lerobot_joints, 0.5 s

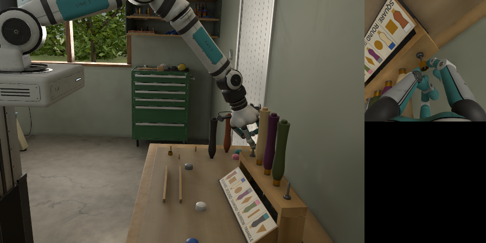R joints -16 61 77 -14 16 29, 773 189 1039, 44 5 -90, 90 -2 44, 38, tips 0 28 101, 17 -5 149, 16 22 147, -16 22 146, -15 -6 148. Torso joints 938. Base. Camera 494 -889 1418, 1 96 -27, 100 -1 3
{"j1.pos": -16.1, "j2.pos": 60.9, "j3.pos": 77.4, "j4.pos": -13.9, "j5.pos": 16.2, "j6.pos": 29.0, "grip.pos": 24, "thumb_x.pos": 0.0, "thumb_y.pos": 28.0, "thumb_z.pos": 100.7, "index_x.pos": 17.2, "index_y.pos": -5.3, "index_z.pos": 148.7, "middle_x.pos": 15.8, "middle_y.pos": 21.7, "middle_z.pos": 146.6, "ring_x.pos": -15.8, "ring_y.pos": 21.6, "ring_z.pos": 146.4, "little_x.pos": -15.3, "little_y.pos": -5.7, "little_z.pos": 147.6, "t1.pos": 938.1, "forward.pos": 0.0, "left.pos": 0.0, "turn_left.pos": 0.0}

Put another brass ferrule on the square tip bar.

{"j1.pos": -16.1, "j2.pos": 63.6, "j3.pos": 76.1, "j4.pos": -15.3, "j5.pos": 14.8, "j6.pos": 30.4, "grip.pos": 24, "thumb_x.pos": 0.0, "thumb_y.pos": 28.0, "thumb_z.pos": 100.8, "index_x.pos": 9.3, "index_y.pos": -4.1, "index_z.pos": 145.0, "middle_x.pos": 15.7, "middle_y.pos": 21.7, "middle_z.pos": 146.6, "ring_x.pos": -16.2, "ring_y.pos": 22.4, "ring_z.pos": 146.7, "little_x.pos": -7.1, "little_y.pos": -5.4, "little_z.pos": 143.9, "t1.pos": 938.1, "forward.pos": 0.0, "left.pos": 0.0, "turn_left.pos": 0.0}
